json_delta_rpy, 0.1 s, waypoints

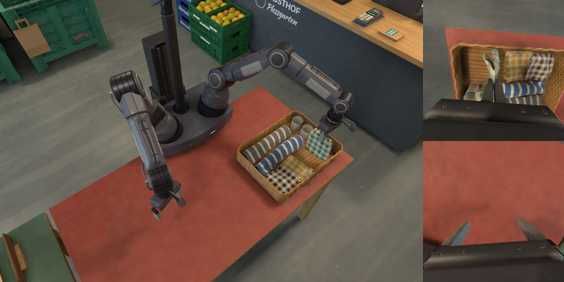R 442 -346 193, 0 0 -100, 34 -94 0, 110. L 573 401 177, 0 -10 -100, 0 -100 10, 3. Base. Camera 907 -464 1216, -48 34 -80, 59 81 -1

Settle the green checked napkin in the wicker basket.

{"right": {"position": {"x": 0.6, "y": -0.1, "z": -0.7}, "rotation": {"roll": 0.1, "pitch": -0.2, "yaw": 0.0}}, "left": {"position": {"x": -0.5, "y": 41.2, "z": -2.7}, "rotation": {"roll": 2.3, "pitch": 0.0, "yaw": 0.0}, "grip": 0.04}, "base": {"forward": 0.3, "left": 0.4, "turn_left": 0.0}}
